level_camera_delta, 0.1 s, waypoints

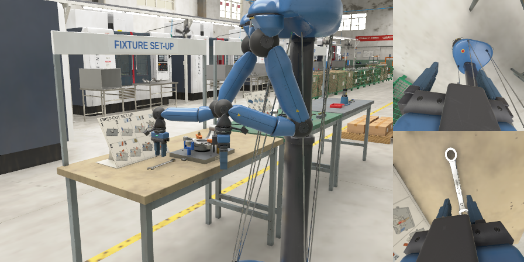R -204 515 1897, 0 100 0, 78 0 -63, 39. L 107 420 1400, 0 100 0, 5 0 100, 94. Base. Camera 1432, 0 20 98, 100 1 0

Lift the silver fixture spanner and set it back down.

R502504500500500500500 L501499502500500500500 B501502499
